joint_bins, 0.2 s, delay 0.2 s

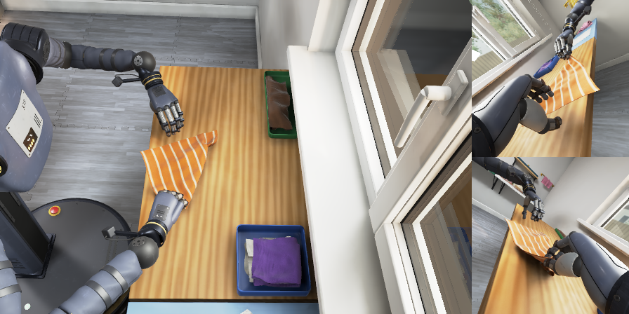R joints 55 59 -81 112 131 -21 -71, 449 -70 803, 14 53 -84, 22 81 54, 0, tips 18 49 123, 21 61 125, 4 49 125, -12 52 120, -28 52 109. L joints -11 45 4 121 95 -55 -53, 415 203 799, 24 -43 -87, -42 76 -50, 46, tips 15 -18 125, 21 -78 125, 4 -79 125, -13 -79 122, -27 -81 109. Torso joints 590. Base. Camera 577 -668 1846, 4 59 -80, 100 0 5

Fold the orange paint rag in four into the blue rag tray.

128 128 128 128 128 128 128 0 128 128 128 128 128 128 128 128 128 128 128 128 128 128 128 100 105 135 139 131 143 104 113 128 129 128 128 128 128 128 129 128 128 129 128 128 129 128 128 128 128 128
